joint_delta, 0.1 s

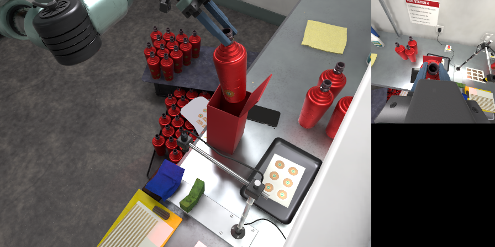R joints 57 107 -88 120 57 -94 103, 550 -93 475, 59 -49 -64, -64 -77 0, 28. Torso joints 852. Camera 363 -637 973, 6 54 -84, 98 -19 -5

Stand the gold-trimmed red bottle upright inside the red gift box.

R502473500443530531445490
